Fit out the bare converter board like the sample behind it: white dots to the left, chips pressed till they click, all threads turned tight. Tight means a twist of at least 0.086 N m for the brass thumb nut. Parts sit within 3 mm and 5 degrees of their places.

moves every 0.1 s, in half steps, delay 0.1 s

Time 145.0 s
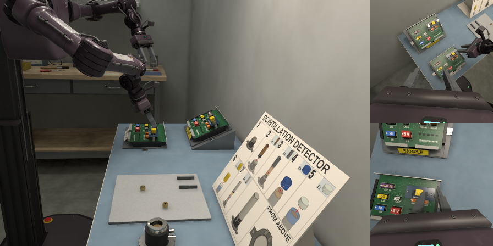C519 R467605550539591515537500407032e427523463 L457548621542587472444500417059e371491687

R498498391494474513500
R498500391492476512500
R498504391492476512500
R500504392493476510500
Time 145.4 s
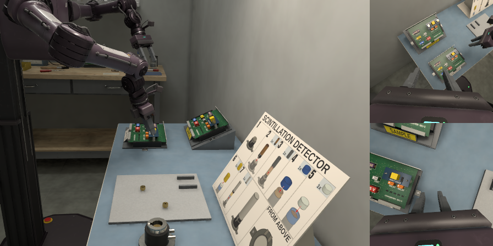C519 R467605526526595517555500416032e418515448 L457547621542587472445500417059e371491687

R501506390492478509500
R499508389492478509500
R498510391491476511500
R498512391491476511500
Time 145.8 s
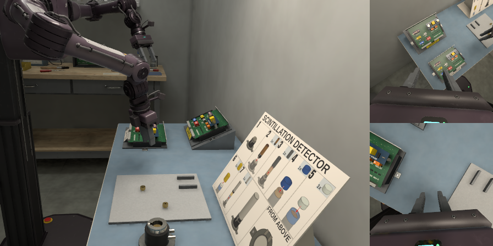C519 R467607502516598515569500427032e409509440 L457547621542587472445500417059e371491687

R500514392489476509500
R500516392487474508500e494486494
R500520395487472508500
R500524399486470507500
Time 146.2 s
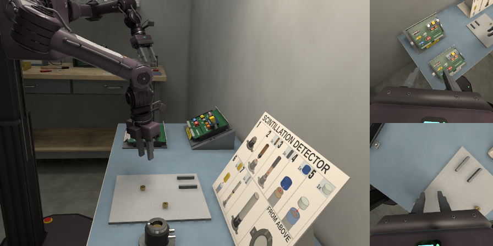C519 R468611478507599509582500442032e407506438 L457547621542587472445500417059e371491687

R496526418486472507500
R497522447488476507500
R499514473492484504500
R499504490
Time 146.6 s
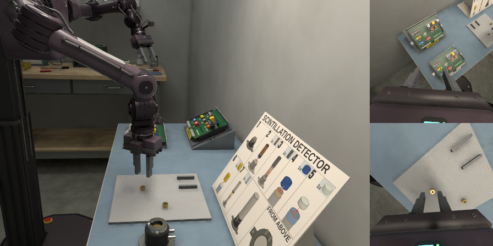C519 R468616462500600501591500459032e409507439 L457547621542587472445500417059e371491687

hold
R497498501498500499500
hold
hold
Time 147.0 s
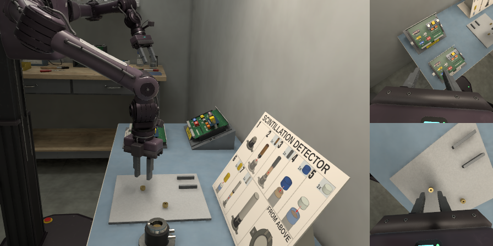C519 R468616461500600500592500461032e409507439 L457547621542587472445500417059e371491687

hold
hold
R498498503
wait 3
R497514501
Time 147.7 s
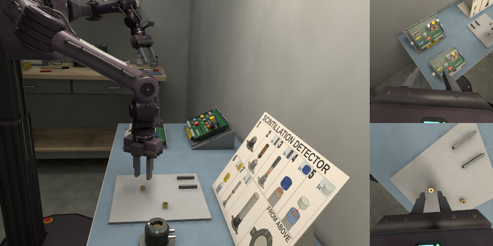C519 R468616462500600500592500461032e409507439 L457547621542587472445500417059e371491687

R496530502
R496538502
R499534502501500498500
R497526501
